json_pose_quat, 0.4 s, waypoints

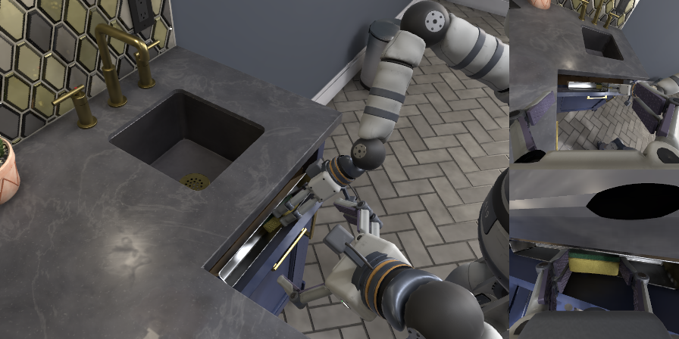R 476 18 800, 62 17 -77, -8 -96 -28, 78. L 382 300 1072, 61 -57 -55, -43 -82 37, 120. Camera 352 670 1593, 21 -67 -72, -95 -31 1
{"right": {"position": [0.476, 0.018, 0.800], "rotation": [0.119, -0.936, 0.084, -0.321], "gripper": 0.078}, "left": {"position": [0.382, 0.300, 1.072], "rotation": [0.271, 0.870, -0.127, 0.392], "gripper": 0.120}}

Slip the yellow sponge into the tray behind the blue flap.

{"right": {"position": [0.480, 0.017, 0.794], "rotation": [0.119, -0.935, 0.085, -0.322]}}
